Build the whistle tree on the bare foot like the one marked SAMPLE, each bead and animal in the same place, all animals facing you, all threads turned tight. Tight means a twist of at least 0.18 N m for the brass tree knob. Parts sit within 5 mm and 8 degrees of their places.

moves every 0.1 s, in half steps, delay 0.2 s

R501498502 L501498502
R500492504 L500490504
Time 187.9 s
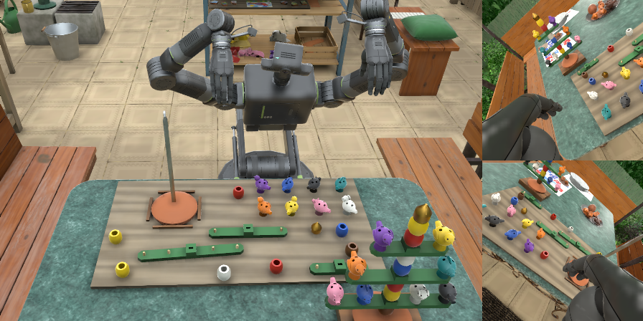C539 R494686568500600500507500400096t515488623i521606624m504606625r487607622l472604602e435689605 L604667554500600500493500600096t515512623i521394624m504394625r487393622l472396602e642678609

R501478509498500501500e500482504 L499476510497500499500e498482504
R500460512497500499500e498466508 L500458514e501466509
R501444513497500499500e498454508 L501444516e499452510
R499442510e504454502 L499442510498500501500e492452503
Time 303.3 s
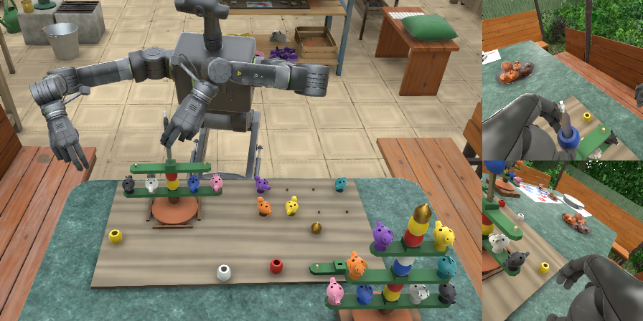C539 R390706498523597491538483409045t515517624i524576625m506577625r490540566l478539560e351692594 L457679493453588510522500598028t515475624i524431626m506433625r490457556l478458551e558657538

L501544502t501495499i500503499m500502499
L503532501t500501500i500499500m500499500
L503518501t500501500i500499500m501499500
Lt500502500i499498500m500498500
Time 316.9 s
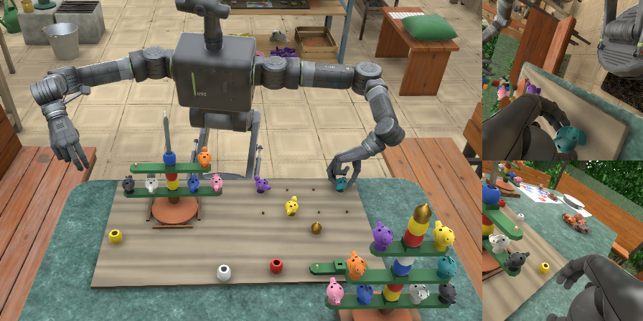C539 R391706498523597491538483409045t515517624i524576625m506577625r490540566l478539560e351692593 L590740519486592462594501465033t515478625i524431626m506430626r490460566l479461560e618689601

L471436502t501479494i499514497m499513496l501500497
L442440501i499512497r500500497
L415452499t502478494i498512497m500512496r500500497l501499498
L397464498m500512496r500500497l501500498
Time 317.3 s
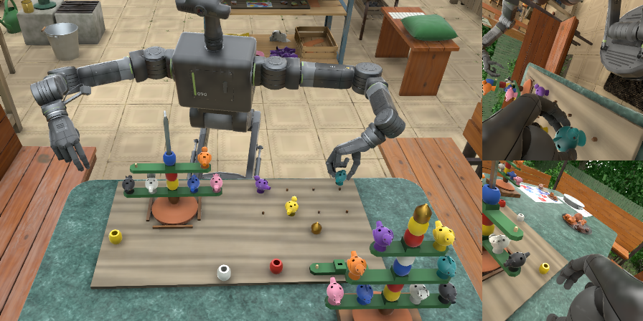C539 R391706498522597491538483409045t515517624i524576625m506577625r490540566l478539560e351692593 L587730519486592462594500465029t515476624i524432625m506431625r490460564l479461557e618689601

L391470500r500500497l500500498
L390470501498500501500r500500497l500500498
L390470501
L390468498t501478494i499511497m500511496r500499497l500499498
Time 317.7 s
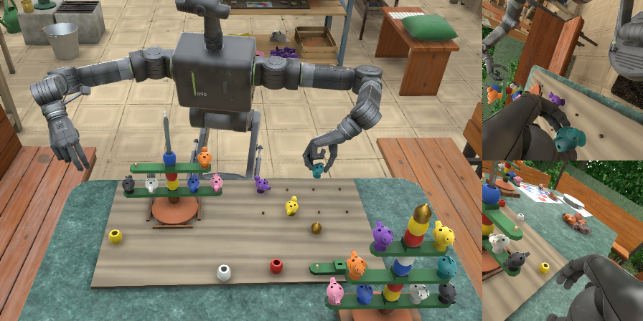C539 R391706498522597491538483409045t515517624i524576625m506577625r490540566l478539560e351692593 L566723518486592462594500465029t515476624i523433625m506432625r490460560l479460555e617688597

L388468499500498500500
L390468501500496500500t501479494i499510497m500510496l500499498
L391468503498496501500t501480494r499499499e475488433
L392468501498494501500e471484431
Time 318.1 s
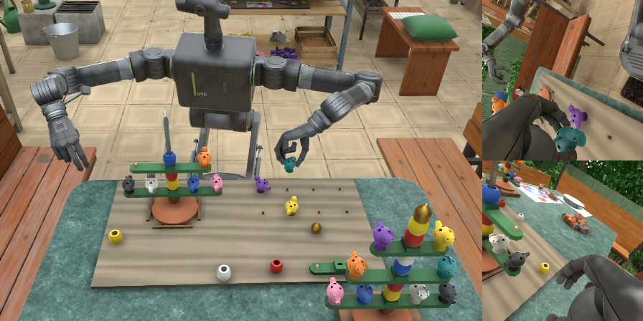C539 R391706498522597491538483409045t515517624i524576625m506577625r490540566l478539560e351692593 L543717518487592462594499466029t515476624i524433625m506432625r490459557l479459553e615689587

L391468503498494501500r500499499l500499499e462480425
L391470503501494502500t502479494r500498499
L392466501499492503500t502477493i498510497m499511496
L393468503498492501500i498511497
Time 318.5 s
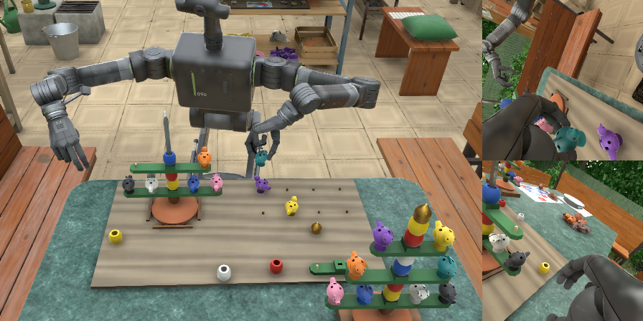C539 R391706498522597491538483409045t515517624i524576625m506577625r490540566l478539560e351692593 L520711518488591461595499470029t515477624i524433625m506432625r490459556l478458551e609686572

L393466503498492501500e432464425
L393466503500490500500t502477494
L392466501500490500500
L391466500499490503500
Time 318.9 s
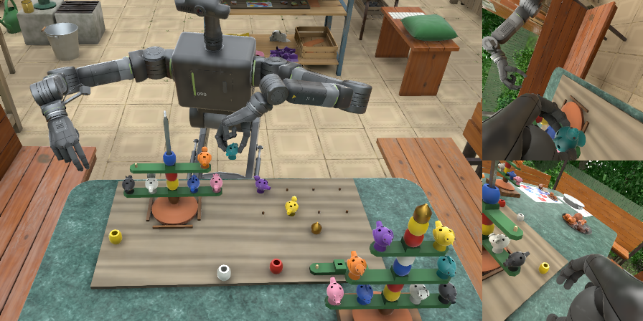C539 R391706498523597491538483409045t515517624i524576625m506577625r490540566l478539560e351692593 L497705517491591460597499476029t515476624i523433625m505432625r490457556l478458551e596680555

L392466497499488503500t502478494i499511497e408458447
L393466494498486501500t502479494i499510497e404450456
L393464487498484501500t501480495i499510498m500510497e394450463
L394464482498482501500e391458469
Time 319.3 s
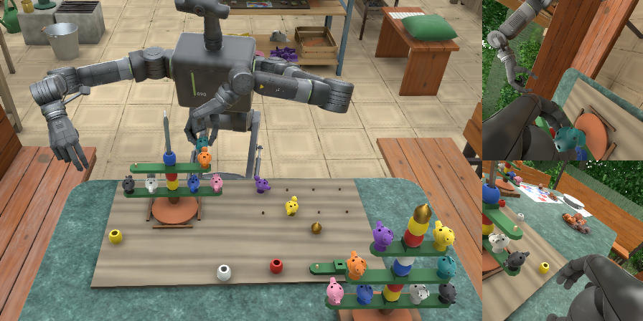C539 R390706498523597491538483409045t515517624i524576625m506577625r490540566l478539560e351692594 L475698517494592460599500484029t515476624i524433625m505432625r490457556l478458551e578672542

L399466471500480500500t501481495e392462478
L402466460498478501500i499509497e391462488
L411468445498472501500t501483496i499509498m500509497
L420468432498468501500i499508498
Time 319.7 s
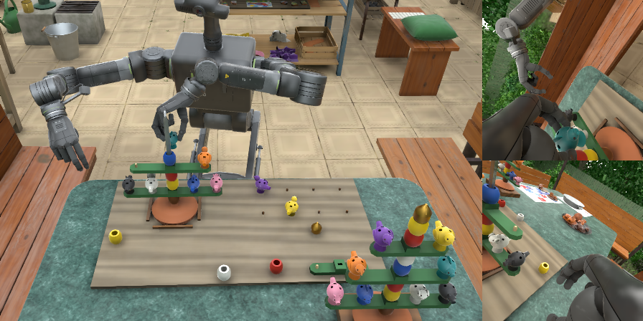C539 R390706498523597491538483409045t515517624i524576625m506577625r490540566l478539560e351692594 L455692513499592460600499495029t515476624i524433626m506432626r490457556l478458551e556662536

L430474426498468501500t501484496
L439484430498470501500m500508497
L461506449498478501500
L480526472498488501500
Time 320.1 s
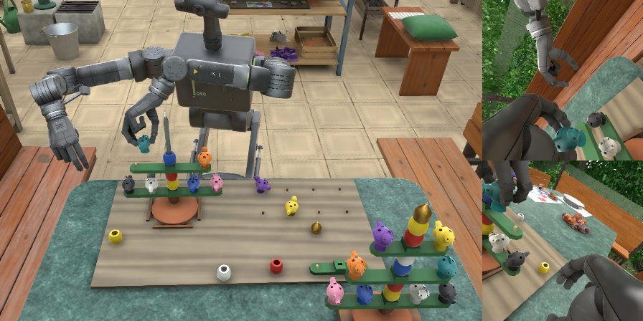C539 R390706498523597491538483409045t515517624i524576625m506577625r490540566l478539560e351692594 L436686498508591460598499519029t515477624i524433626m506432626r490457556l478458551e533657535

L497524488498494501500
hold
hold
hold
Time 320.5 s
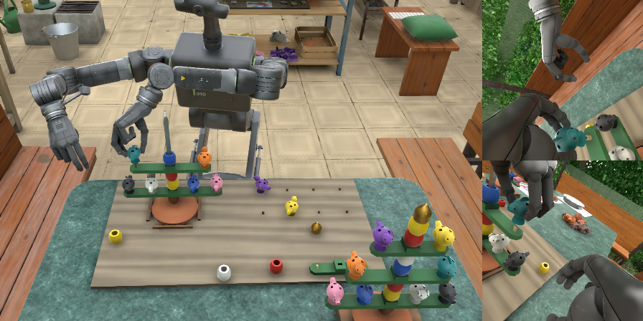C539 R390706498523597491538483409045t515517624i524576625m506577625r490540566l478539560e351692594 L431690492512591461596499527029t515477624i524433626m506432626r490457556l478458551e524658536

hold
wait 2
L506498501
hold
L506498501
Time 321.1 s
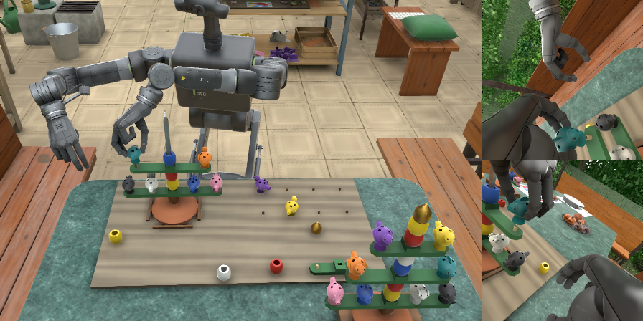C539 R390706498523597491538483409045t515517624i524576625m506577625r490540566l478539560e351692594 L431690492512591461596500527029t515477624i524433626m506432625r490457556l478458551e524658536

hold
hold
hold
L502504503506504501500e496504498
L500512504508506502500
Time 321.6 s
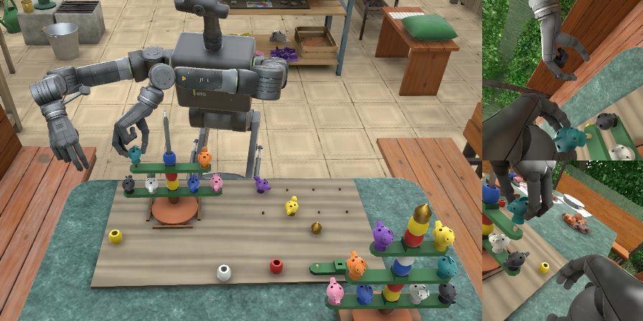C539 R390706498523597491538483409045t515517624i524576625m506577625r490540566l478539560e351692594 L432690492511591461596500527029t515477624i524433626m506432625r490457556l478458551e524658536

L502516503507506500500
L501518502t501487497i499506498m500507498
L501516502t500496499i500502499m500502499
L501516502t500501500i500499500m500499500
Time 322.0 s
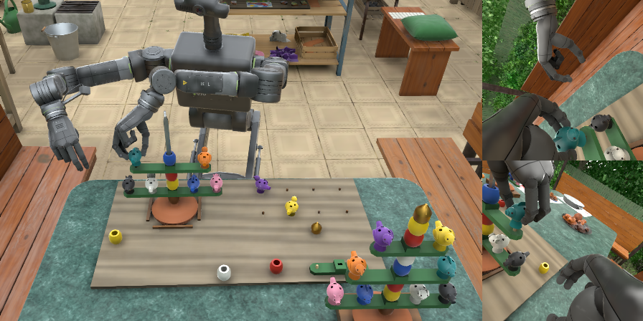C539 R390706498523597491538483409045t515517624i524576625m506577625r490540566l478539560e351692594 L432693492510593464597499524029t515477624i524433626m506432626r490457556l478458551e525660535

Lt500501500i500499500m500499500
Lt500502500i500498500m500498500
L504498502t500502500i500498500m500498500
Lt500505500i500493500m500494500r500501501l500501501
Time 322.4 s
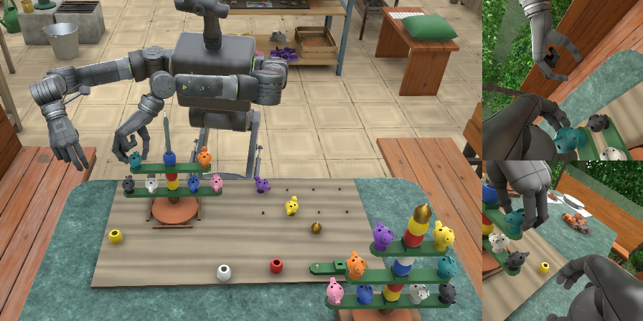C539 R390706498523597491538483409045t515517624i524576625m506577625r490540566l478539560e351692594 L431696492510593464597499524033t515479624i524431625m506430626r490457556l478458551e525662534

Lt500507500i500490500m500491500r500501502l500500503
Lr500502506l500501504
Lt500503500r500501504l501502506
Li499499500r500503504
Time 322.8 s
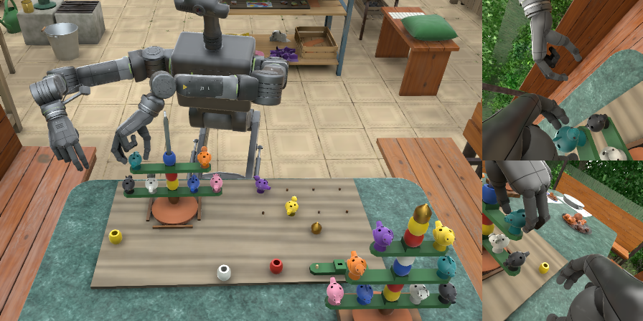C539 R390706498523597491538483409045t515517624i524576625m506577625r490540566l478539560e351692594 L431696492510593464597499524046t515484624i524423625m506423626r490458557l478458553e525662534

L504484507r500502503l500501502
L506460517r500501503l500500502
L506438517502496503500
L503428508504490507500e489466516
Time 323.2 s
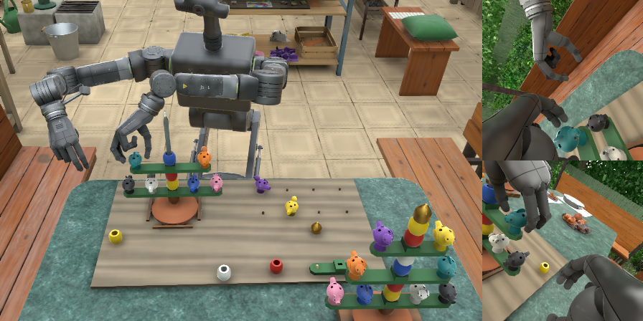C539 R390706498523597491538483409045t515517624i524576625m506577625r490540566l478539560e351692594 L432694493510593464597498524051t515486624i523420625m506420626r490461563l478460557e525661534

L500432486506482510500t500501500i500499500r500499501
L497440462507474515500r500499501l501501501
L498450447509470518500r500499501
L504458443510468520500r500500501
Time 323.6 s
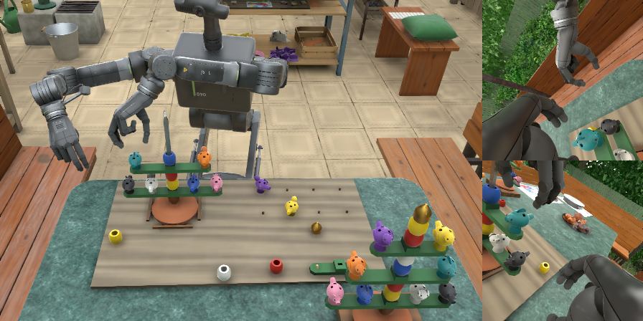C539 R390706498523597491538483409045t515517624i524576625m506577625r490540566l478539560e351692593 L432681492508595468595503533051t515486624i523420625m506420626r490460565l478460559e524655537

L517468440510468520500r500500501
L532480438510466520500
L546496434510466520500
L556508432509466518500
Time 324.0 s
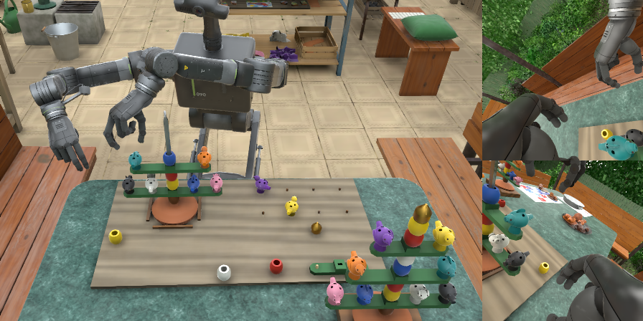C539 R390706498523597491538483409045t515517624i524576625m506577625r490540566l478539560e351692593 L433674480501597477584512554052t515487624i523420625m506420626r490460566l479461560e518654539

L568518431509466518500e531516485
L577524431509468518500e542520483
L582530432509468518500e544524484
L587538431509468518500e544526484
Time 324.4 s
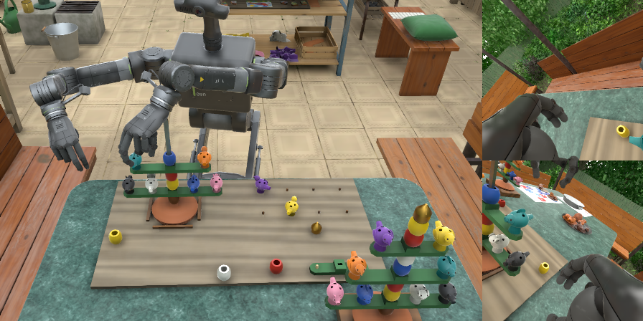C539 R390706498523597491538483409045t515517624i524576625m506577625r490540566l478539560e351692593 L444676466493598483566517573052t515487624i523420625m506420626r490460566l479461560e522657536

L586542434509468518500
L586546437509470518500
L586552441509468518500
L585556447510468520500
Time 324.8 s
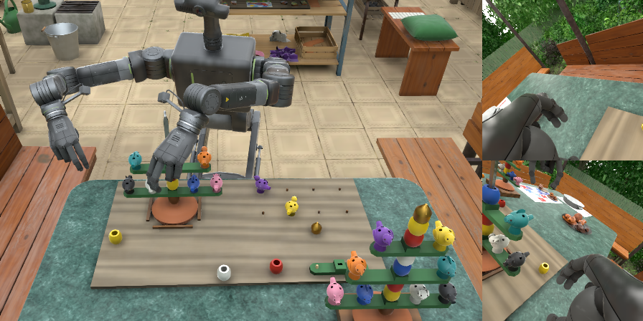C539 R390706498523597491538483409045t515517624i524576625m506577625r490540566l478539560e351692594 L461684451484598487545519587052t515487624i523420625m506420626r490460566l479461560e533662533

L580560454509468518500
L576566459509468518500
L571568467509468518500e537534495
L569572471510466520500e537534498
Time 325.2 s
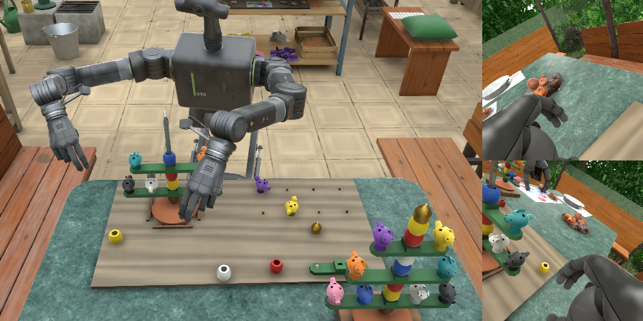C539 R390706498523597491538483409045t515517624i524576625m506577625r490540566l478539560e351692594 L478697440473596489522517596052t515487624i523420625m506420626r490460566l479461560e542670531

L566576477510466520500e534534498
L562582482510466520500
L557584490509468518500
L555586494511468517500
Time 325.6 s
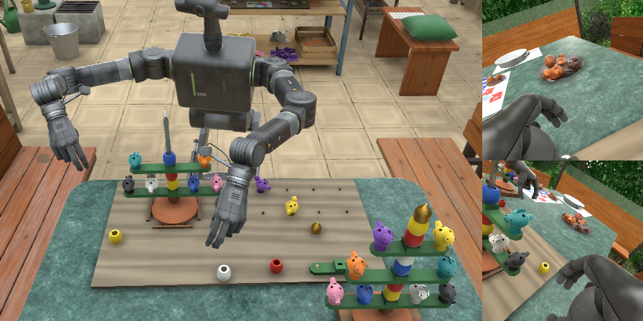C539 R390706498523597491538483409045t515517624i524576625m506577625r490540566l478539560e351692594 L491712434463592489496511599052t515487624i523420625m506420626r490460566l479461560e551677531

L546576497510472515500
L536560501507476515500
L523540502504484510500
hold
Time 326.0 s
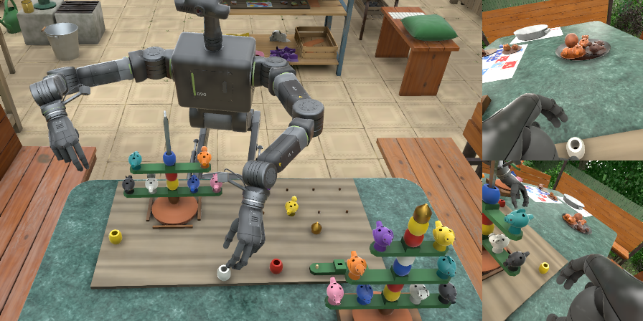C539 R390706498523597491538483409045t515517624i524576625m506577625r490540566l478539560e351692594 L501729432455588486474502597052t515487624i523420625m506420626r490460566l479461560e557686531

L502502503
hold
hold
hold
hold
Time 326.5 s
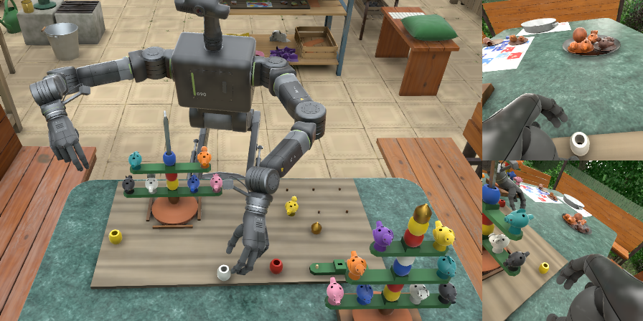C539 R390706498523597491538483409045t515517624i524576625m506577625r490540566l478539560e351692594 L503733433453587484469500595052t515487624i523420625m506420626r490460566l479461560e559688532

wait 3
L493510500t500498500i500501500m500502499
L486524497t501492500i500504500m500504499r500500499l500499499
L481534496t500498500i500501500m500501500r499500500
L483530496t500492499i500504499m500504499r500500498l500500498e474512493
L486528497t500499500i500502500m500501500r500500501l500500501
L489522497t500494500i500508500m500507500
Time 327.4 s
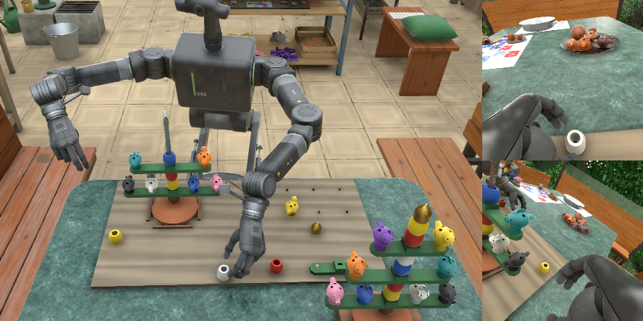C539 R390706498523597491538483409045t515517624i524576625m506577625r490540566l478539560e351692594 L500738432453587485469500595045t515482624i523422625m506423625r490460566l479461559e556691531

L493514500t500492501i500511501m500510501r500500501l500500501
Lt500494499i500502500m500503500r500500499l500500499
Lt500501500i500501500m500501500r500499500l500501500
L502494503t500493498i500504499m500503499r500500499l500500499
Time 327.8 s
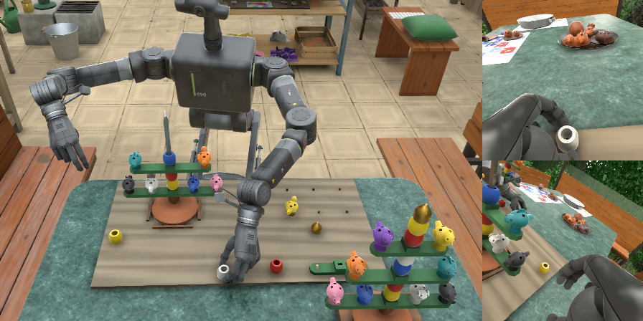C539 R390706498523597491538483409045t515517624i524576625m506577625r490540566l478539560e351692594 L497743431453587485469500595033t515477624i523429626m506429625r490460566l479461560e553693530

L502474503t501486497i499510498m500509498r500500497l501500498
L501448506t502478494i499512497m500511496r500500497
L493424519r500500497l501499497
L482412535t502479494r500500497
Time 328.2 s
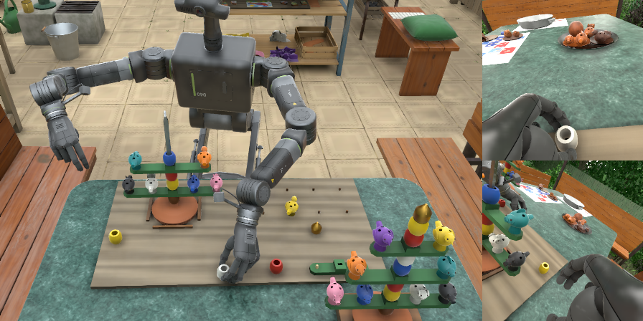C539 R390706498523597491538483409045t515517624i524576625m506577625r490540566l478539560e351692594 L497741431453587485469500595030t515475624i524431625m506431625r490460565l478461559e553692530

L474404549l501500498e521444508
L473406555r500500497l500500498e518442510
L471408556m500510497l500500498e514446510
L471408556e509452511
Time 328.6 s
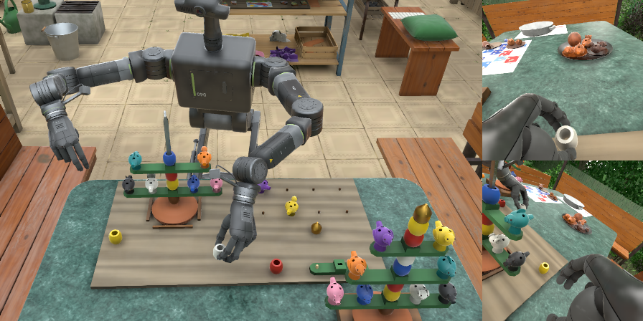C539 R390706498523597491538483409045t515517624i524576625m506577625r490540566l478539560e351692594 L494727435453587484469501595028t515475624i524432625m506431625r490460561l479460556e557683531

L471408556r500499497l500499498e505454511
L474402556e500450512
L475406558e499452513
L475408558r499499499l500499498e493452511
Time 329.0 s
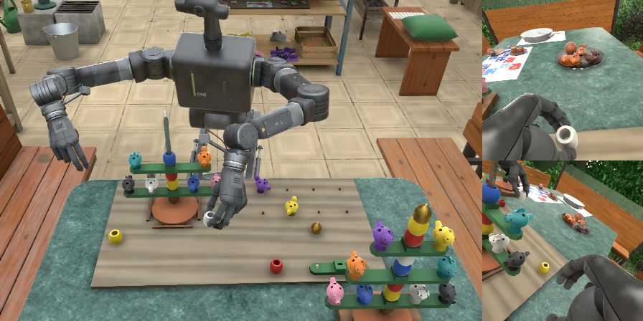C539 R390706498523597491538483409045t515517624i524576625m506577625r490540566l478539560e351692594 L487706448453587484469501595028t515475624i524432625m506431625r490460559l479460553e560672534

L474406556e490454514
L476404555e488454515
L477406557r500498499e483452515
L475406558e479452516
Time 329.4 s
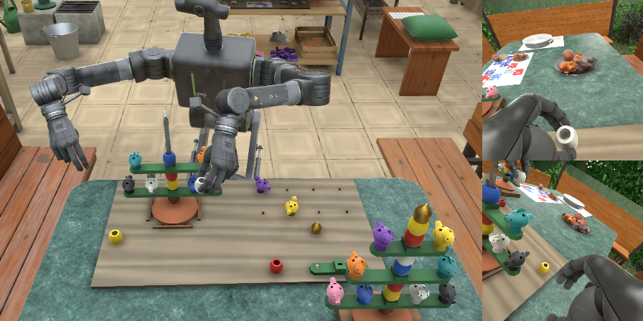C539 R390706498523597491538483409045t515517624i524576625m506577625r490540566l478539560e351692594 L481687459453587484469501595028t515475624i524432625m506431625r490459557l478458551e560662537

L472408560e476452518
L468414562e471454518
L462420564e467454519
L455422568e461454520
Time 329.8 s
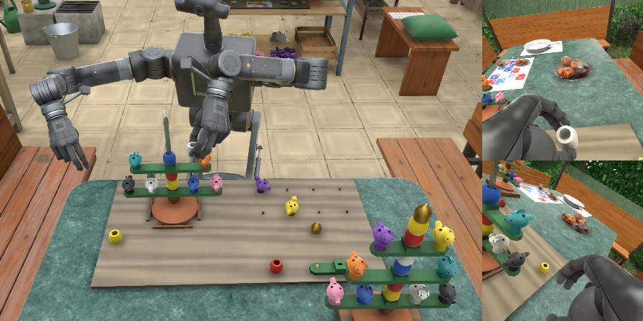C539 R390706498523597491538483409045t515517624i524576625m506577625r490540566l478539560e351692594 L476668471453587484469501595028t515475624i524432625m506431625r490457556l478458551e557651541

L448432571500502500500e456458520
L442448569e452464518
L446466557e457472515
L458482545
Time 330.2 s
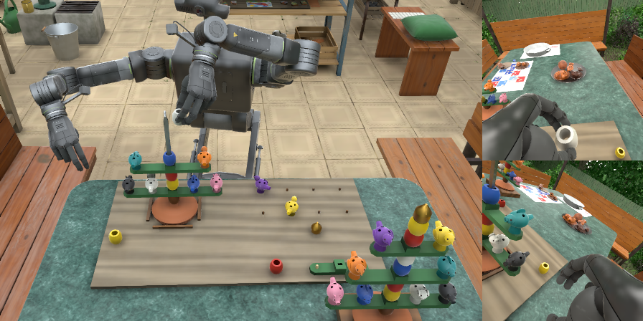C539 R390706498523597491538483409045t515517624i524576625m506577625r490540566l478539560e351692594 L466652485453587484470500595028t515475624i524432625m506431625r490457556l478458551e549642545

L478494525
hold
hold
hold
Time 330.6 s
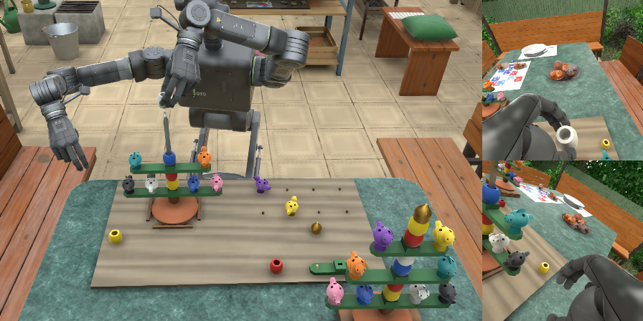C539 R390706498523597491538483409045t515517624i524576625m506577625r490540566l478539560e351692594 L457648494453587485470501595028t515475624i524432625m506431625r490457556l478458551e542637547

hold
L500508500501500494500
L499522498504500488500
L499534498
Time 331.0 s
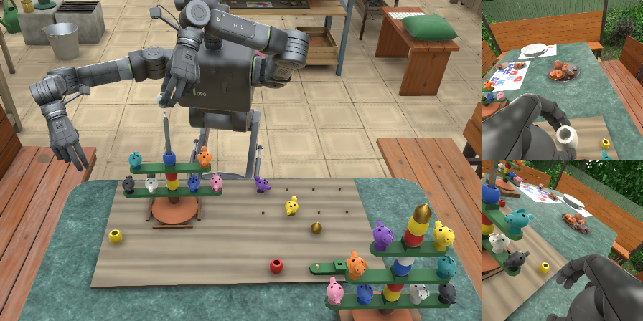C539 R390706498523597491538483409045t515517624i524576625m506577625r490540566l478539560e351692594 L457648494453587485470500595028t515475624i524432625m506431625r490457556l478458551e542637547

L500540500
L504544502499500498500
L504546502
L504560502e513520487
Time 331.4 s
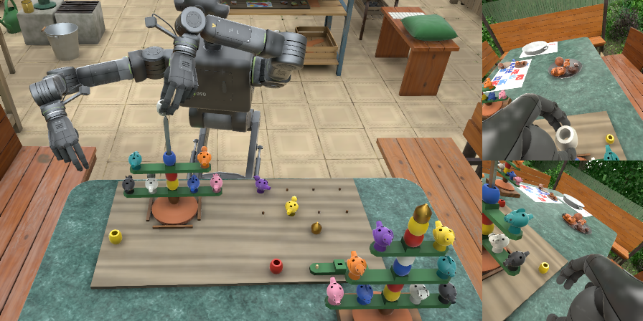C539 R390706498523597491538483409045t515517624i524576625m506577625r490540566l478539560e351692594 L456655493458590487470500595028t515475624i524432625m506431625r490457556l478458551e541639546

L503576501e517524485
L501588502e516532480
L504586502e513534480
L502572503e509528485
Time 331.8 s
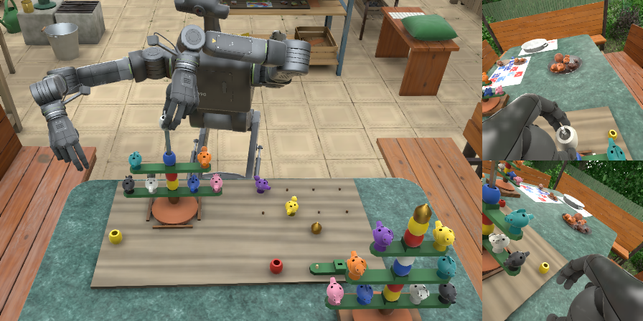C539 R390706498523597491538483409045t515517624i524576625m506577625r490540566l478539560e351692594 L456668493458590486470501595028t515475624i524432625m506431625r490457556l478458551e544643543

L501552502t502484496i499508499m500508498
L504534502t501495499i500503499m500503499
L504526502t500501500i500499500m500499500
L503514501t500501500i500499500m500499500
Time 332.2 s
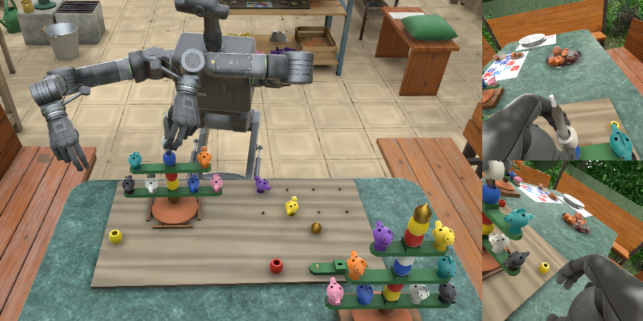C539 R390706498523597491538483409045t515517624i524576625m506577625r490540566l478539560e351692593 L456682493458590486470501595028t515475624i524432625m506431625r490457556l478458551e547649540

L501504502t500501500i500498500m500498500
Lt500502500i500498500m500498500
Lt500506500i500494500m500494500r500501501l500501501
Lr500501502
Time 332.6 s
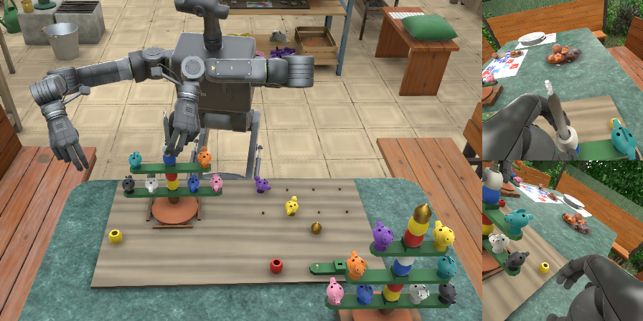C539 R390706498523597491538483409045t515517624i524576625m506577625r490540566l478539560e351692594 L456687493458590486470501595032t515477624i524430625m506429625r490457556l478458551e547651539

Lr500502506l500501504
Li499498500r500501504l501501504
L508484505r500503504l501501506
L518462510r500501505
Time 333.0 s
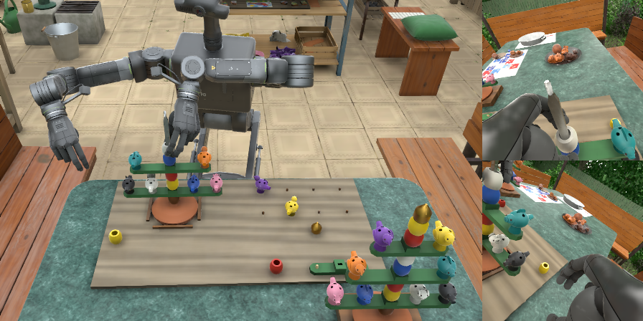C539 R390706498523597491538483409045t515517624i524576625m506577625r490540566l478539560e351692594 L456687493458590486470501595043t515482624i524424625m506424625r490458558l478459552e547651539

L534450509l500501504
L552456500500502500500l500500502
L571476481497504499500t500502500i500498500m500498500e560504512
L589504461496506498500r500500501e572520509
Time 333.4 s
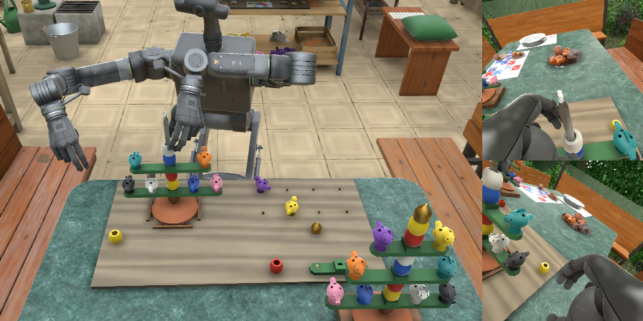C539 R390706498523597491538483409045t515517624i524576625m506577625r490540566l478539560e351692594 L459681494458590486470501595044t515483624i523424625m506423625r490460564l479461558e550649541

L598524450496506498500e579532509
L599528447496506498500
L600530449494506499500
L597532451494506499500
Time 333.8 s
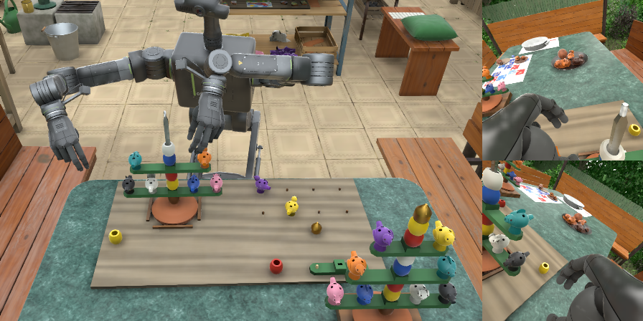C539 R390706498523597491538483409045t515517624i524576625m506577625r490540566l478539560e351692593 L476681488459590486474503596048t515484624i523422625m506422625r490460566l478461559e564652543

L597536451494504499500e565540521
L598540450496504498500
L596542454496506498500
L596546454494506499500
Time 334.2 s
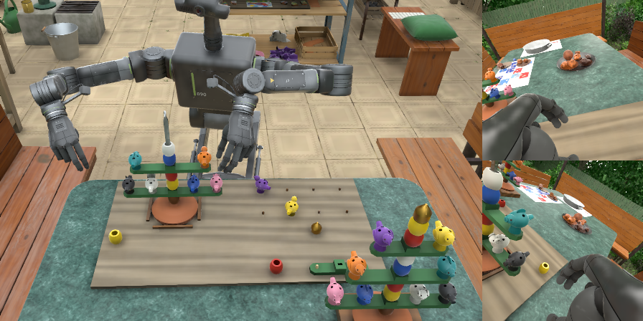C539 R390706498523597491538483409045t515517624i524576625m506577625r490540566l478539560e351692594 L494687478459590485477506597048t515485624i523422625m506422625r490460566l478461559e579661546

L594546455494506499500
L594548455496504498500e538534523
L594548458496504498500e533532522
L595550459494506499500e529532520
